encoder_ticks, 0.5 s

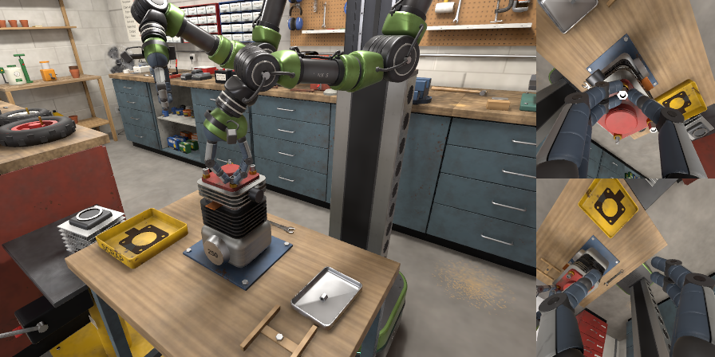R joints 22 15 107 41 -106 121, 535 -335 385, 0 0 -100, -59 -81 0, 70, tips 0 -45 145, 12 43 147, -12 43 146. L joints -27 20 77 11 -59 163, 590 -58 256, 0 0 -100, 74 -67 0, 6, tips 0 11 146, 12 -12 147, -12 -12 147. Torso joints 830. Base. Camera 1027 395 549, -70 -56 -44, -61 79 -4
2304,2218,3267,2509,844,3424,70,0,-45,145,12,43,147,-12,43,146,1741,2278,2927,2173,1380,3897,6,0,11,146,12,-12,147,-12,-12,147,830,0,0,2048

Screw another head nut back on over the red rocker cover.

2304,2217,3268,2509,844,3424,70,0,-45,145,12,43,147,-12,43,146,1798,2383,2762,2500,1039,3098,0,0,-1,140,12,-1,143,-12,-2,143,830,0,0,2048
